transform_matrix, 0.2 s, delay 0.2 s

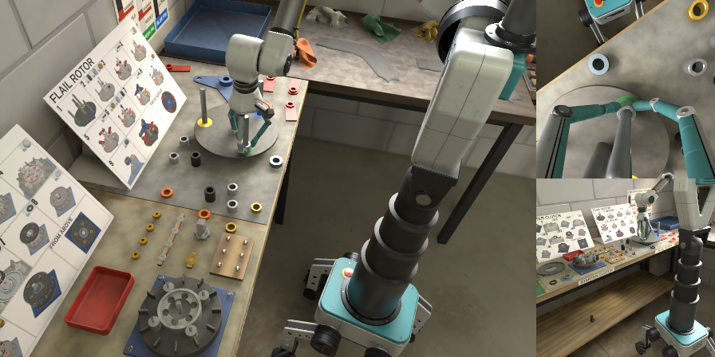R 471 -16 861, 1 -8 -100, 76 64 -4, 21, tips 0 -15 198, 15 9 199, -15 9 199. Base. Camera 106 740 1624, 25 -64 -73, -91 -41 5
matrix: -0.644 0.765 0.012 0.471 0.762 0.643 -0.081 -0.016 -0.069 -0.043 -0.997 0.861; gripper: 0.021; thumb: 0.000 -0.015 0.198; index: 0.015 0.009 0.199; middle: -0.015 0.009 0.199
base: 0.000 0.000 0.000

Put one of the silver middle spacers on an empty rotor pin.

matrix: -0.644 0.765 0.012 0.471 0.762 0.643 -0.080 -0.015 -0.069 -0.042 -0.997 0.861; gripper: 0.009; thumb: 0.000 -0.015 0.199; index: 0.016 0.009 0.200; middle: -0.016 0.009 0.199
